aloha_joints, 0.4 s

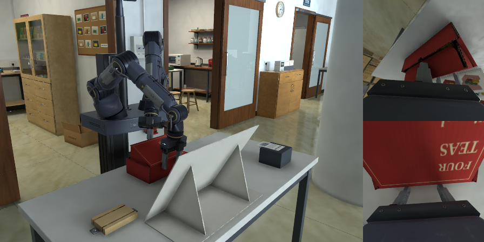R joints 1 64 0 64 -22 62 12, 578 -200 60, -15 0 -99, -1 100 0, 70. L joints -57 62 -18 103 64 3 -65, 414 -178 105, 33 -38 -87, 76 65 0, 0. Torso joints 579. Base. Camera 1352 -969 538, -66 71 -26, 73 68 1
[-1.002, 1.083, -0.308, 1.791, 1.117, 0.057, -1.142, 0.00, 0.022, 1.124, -0.007, 1.112, -0.392, 1.090, 0.203, 0.64, 0.579, 0.000, 0.000, 0.000]

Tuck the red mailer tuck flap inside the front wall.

[-0.952, 1.095, -0.241, 1.796, 1.108, -0.007, -1.160, 0.00, 0.022, 1.124, -0.007, 1.113, -0.392, 1.093, 0.200, 0.64, 0.579, 0.000, 0.000, 0.000]
